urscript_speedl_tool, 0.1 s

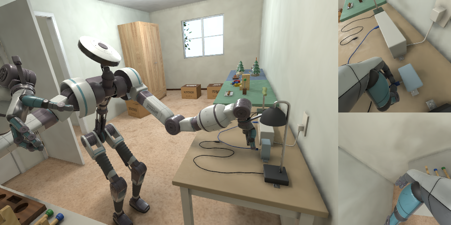R -377 181 491, 87 48 -10, -32 41 -85, 119, tips 21 -14 152, 30 130 154, 6 130 155. L 392 573 820, 2 89 -45, -33 -42 -84, 0, tips 25 -46 132, 27 -71 135, 9 -56 78. Base. Camera 609, -4 35 94, 99 11 0

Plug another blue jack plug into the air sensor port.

speedl(in_tool([0.000, 0.000, 0.000, 0.00, 0.00, 0.00]), a=5) # right
rq_move(0) # right
set_thumb([0.000, 0.000, 0.000]) # right
set_index([0.000, 0.000, 0.000]) # right
set_middle([0.000, 0.000, 0.000]) # right
speedl(in_tool([0.014, -0.004, 0.004, 0.00, 0.00, 0.00]), a=5) # left
rq_move(255) # left
set_thumb([0.000, 0.000, 0.000]) # left
set_index([0.000, 0.000, 0.000]) # left
set_middle([0.000, 0.000, 0.000]) # left
set_base([0.000, 0.000, 0.00])
